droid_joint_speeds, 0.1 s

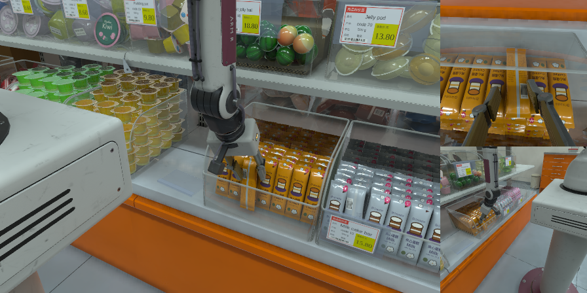R joints 2 76 101 6 -28 159, 606 -34 108, 51 -6 -86, -18 97 -18, 47. Camera -36 -296 554, 78 42 -48, 47 -88 0

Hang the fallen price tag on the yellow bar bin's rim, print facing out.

[-0.02, -0.32, 0.38, 0.02, -0.06, 0.01, 0.67]
